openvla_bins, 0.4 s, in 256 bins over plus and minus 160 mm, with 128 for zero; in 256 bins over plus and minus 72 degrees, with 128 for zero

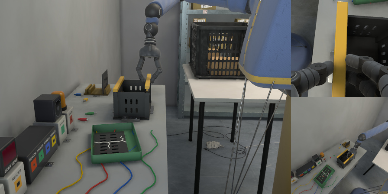R 15 -91 1456, -5 99 -12, -100 -4 5, 15, tips 0 -19 175, 15 18 178, -15 18 178. Base. Camera 516, 0 -95 -30

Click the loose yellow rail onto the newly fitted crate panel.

127 135 130 128 128 129 0 128 128 128 128 128 128 128 128 128 128 128 128
